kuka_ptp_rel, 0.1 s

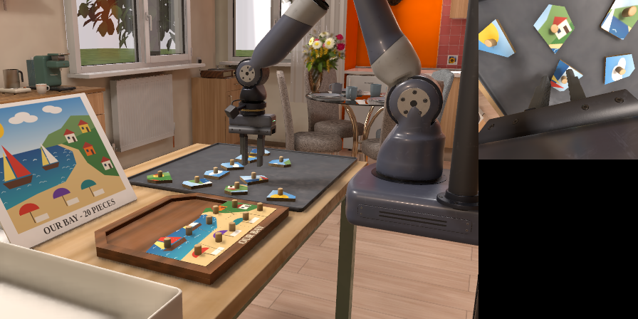R joints -6 34 104 1 43 89, 438 39 67, -1 1 -100, 99 11 -1, 30. Torso joints 505. Base. Camera -79 1138 376, 44 -87 -24, -89 -45 0

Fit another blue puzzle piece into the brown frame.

PTP_REL {A1 0.76, A2 0.64, A3 0.23, A4 0.24, A5 -1.20, A6 -0.53}
